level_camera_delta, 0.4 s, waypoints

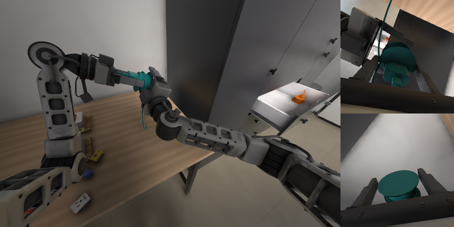R -84 205 400, -38 -12 92, -47 88 -8, 88. L -118 187 380, 80 45 40, -50 13 85, 78. Base. Head 6 42. Camera 625, 0 67 74, 100 0 0

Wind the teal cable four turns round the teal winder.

R500499500500500500460 L500500500500500500490 B500500500 E500500
